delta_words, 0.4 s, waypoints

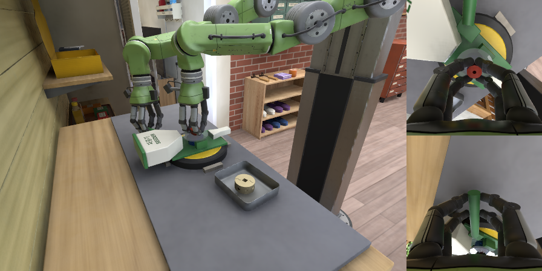R -199 344 688, 3 98 -20, 50 16 85, 16, tips 18 -16 146, 18 16 146, -18 17 146, -18 -16 146. L -36 311 619, 0 100 0, 39 0 92, 0, tips 19 8 145, 18 -8 146, -18 -10 146, -18 10 146. Base. Camera 411, -2 48 88, 100 3 0

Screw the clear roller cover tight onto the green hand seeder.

R right 1 up 1 near 1 tipaway 0 close 15t500509497i501487495m501487496r501512496 L up 1 away 1 ccw 30 open 21t499509502i500489501m500492501r500508501 B500500500
